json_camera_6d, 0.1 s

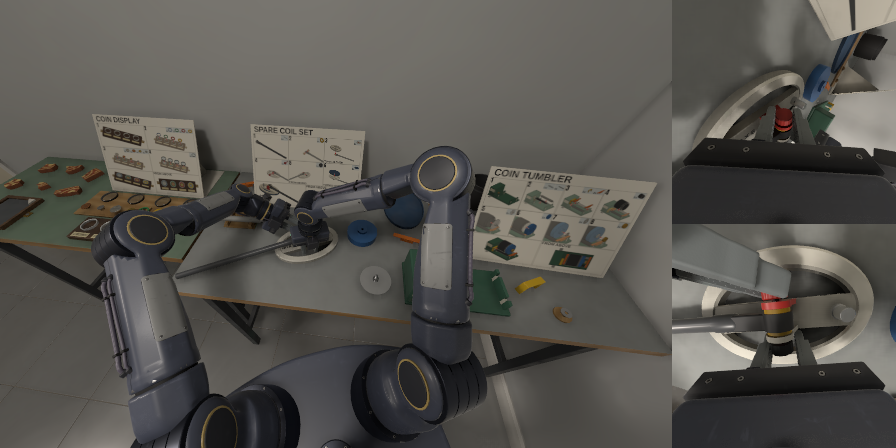R -90 84 756, -11 57 82, 95 -18 25, 29. L -118 16 776, 81 43 40, 58 -66 -48, 24. Base. Camera 650, 0 -65 -76
{"right": {"position": [-0.090, 0.084, 0.756], "rotation": [-0.286, -0.805, 0.520, 0.952, -0.177, 0.250], "gripper": 0.029}, "left": {"position": [-0.118, 0.016, 0.776], "rotation": [-0.054, -0.619, 0.783, 0.580, -0.658, -0.480], "gripper": 0.024}, "base": [0.000, 0.000, 0.000]}

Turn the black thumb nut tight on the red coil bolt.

{"right": {"position": [-0.083, 0.063, 0.735], "rotation": [-0.286, -0.806, 0.518, 0.952, -0.177, 0.251], "gripper": 0.029}, "left": {"position": [-0.118, 0.017, 0.776], "rotation": [-0.053, -0.620, 0.783, 0.583, -0.656, -0.480], "gripper": 0.000}, "base": [0.000, 0.000, 0.000]}
